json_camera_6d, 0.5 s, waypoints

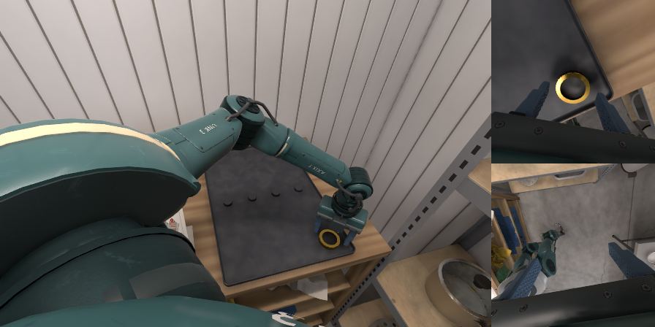R 339 384 -135, 0 75 67, 35 63 -70, 110. L 245 200 662, -1 74 67, 87 33 -35, 74. Base. Head 50 42. Camera 633, 0 -74 -67
{"right": {"position": [0.339, 0.384, -0.135], "rotation": [0.937, -0.232, 0.261, 0.349, 0.625, -0.698], "gripper": 0.110}, "left": {"position": [0.245, 0.200, 0.662], "rotation": [0.484, -0.584, 0.652, 0.875, 0.330, -0.355], "gripper": 0.074}, "base": [0.000, 0.000, 0.000], "head": [0.872, 0.731]}

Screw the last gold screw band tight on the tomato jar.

{"right": {"position": [0.338, 0.384, -0.135], "rotation": [0.937, -0.232, 0.261, 0.349, 0.625, -0.698], "gripper": 0.110}, "left": {"position": [0.245, 0.217, 0.677], "rotation": [0.485, -0.584, 0.651, 0.875, 0.329, -0.356], "gripper": 0.070}, "base": [0.000, 0.000, 0.000], "head": [0.870, 0.731]}
